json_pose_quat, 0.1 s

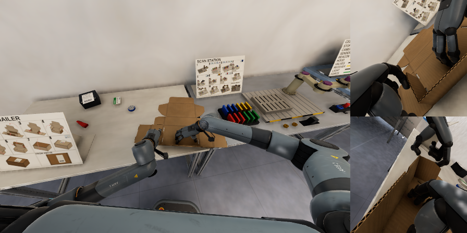R 483 -41 17, 1 4 -100, -6 100 4, 96, tips 16 -12 122, 29 106 123, 6 102 125, -18 107 121. L 441 135 67, 18 11 -98, -98 8 -17, 28, tips 17 -16 108, 27 -77 109, 6 -44 75, -13 -40 67. Base. Head 4 50. Camera 125 5 666, 65 4 -76, 6 -100 0
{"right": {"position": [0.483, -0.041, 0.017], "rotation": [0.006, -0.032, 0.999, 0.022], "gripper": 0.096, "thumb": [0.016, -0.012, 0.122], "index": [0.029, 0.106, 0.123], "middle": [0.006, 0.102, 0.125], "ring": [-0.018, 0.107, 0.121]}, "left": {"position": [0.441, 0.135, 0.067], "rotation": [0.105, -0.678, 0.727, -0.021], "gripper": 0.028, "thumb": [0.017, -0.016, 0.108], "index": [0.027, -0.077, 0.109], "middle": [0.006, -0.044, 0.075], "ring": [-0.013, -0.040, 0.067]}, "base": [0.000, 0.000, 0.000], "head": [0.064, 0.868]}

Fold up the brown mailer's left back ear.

{"right": {"position": [0.488, -0.045, 0.022], "rotation": [0.000, -0.034, 0.999, 0.016], "gripper": 0.083, "thumb": [0.017, -0.001, 0.125], "index": [0.029, 0.106, 0.124], "middle": [0.006, 0.090, 0.126]}, "left": {"position": [0.461, 0.149, 0.085], "rotation": [0.100, -0.646, 0.756, -0.023]}}
